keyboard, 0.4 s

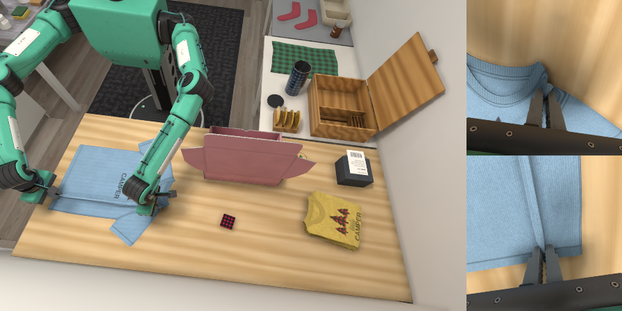R -628 872 251, 0 100 0, -10 0 -99, 6. L -245 871 215, 0 100 0, -11 0 -99, 6. Base. Camera 888, 6 89 46, 100 -7 0

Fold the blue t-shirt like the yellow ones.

R> r7 x5 L> d1 r6 x5
